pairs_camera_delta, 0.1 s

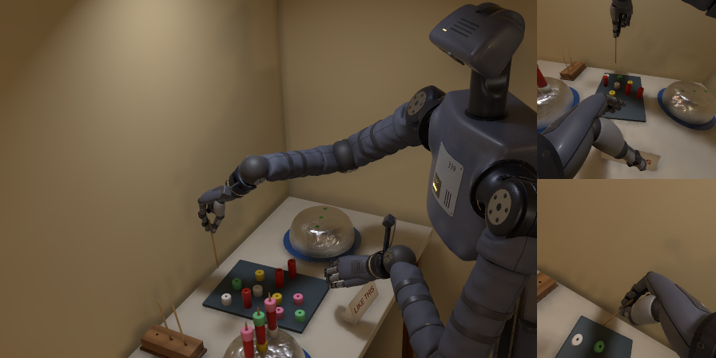R -152 129 1637, -9 89 44, -89 -27 38, 0, tips 15 41 124, 16 57 126, 4 54 125, -10 40 66, -22 39 60. L 217 236 1593, 13 33 93, 99 -1 -13, 96, tips 15 12 123, 21 -106 124, 4 -106 125, -13 -107 122, -28 -104 102. Camera 1907, -7 -88 -48

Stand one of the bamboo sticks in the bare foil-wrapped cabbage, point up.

R: position x=+33 y=-26 z=+36 rotation rx=+0.5 ry=+5.7 rz=+3.1 grip=+1 thumb thumb_x=+0 thumb_y=+2 thumb_z=-1 index index_x=+0 index_y=-1 index_z=-1 middle middle_x=+0 middle_y=-1 middle_z=+0 ring ring_x=+0 ring_y=+1 ring_z=+0 little little_x=+1 little_y=-1 little_z=+0 | L: position x=+0 y=+0 z=+0
